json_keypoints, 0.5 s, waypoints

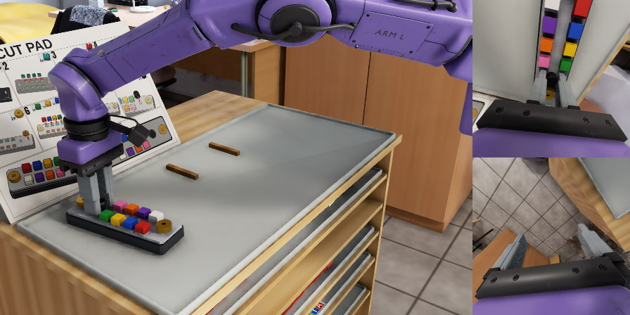R 500 -240 208, 0 0 -100, 50 87 0, 94. L 550 578 47, 0 0 -100, -22 98 0, 21. Base. Camera -89 970 469, 59 -68 -43, -76 -65 -1
{"right": {"points": [500.4, -239.9, 327.5, 471.9, -289.0, 207.4, 528.9, -190.3, 207.6]}, "left": {"points": [549.7, 578.1, 166.9, 545.7, 597.8, 46.9, 554.5, 558.2, 47.0]}, "base": [0.0, 0.0, 0.000]}

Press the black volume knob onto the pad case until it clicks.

{"right": {"points": [500.9, -240.1, 328.1, 472.4, -289.2, 207.9, 529.4, -190.5, 208.2]}, "left": {"points": [550.5, 578.3, 167.7, 544.3, 605.1, 47.7, 556.3, 550.8, 47.8]}, "base": [0.0, 0.0, 0.001]}
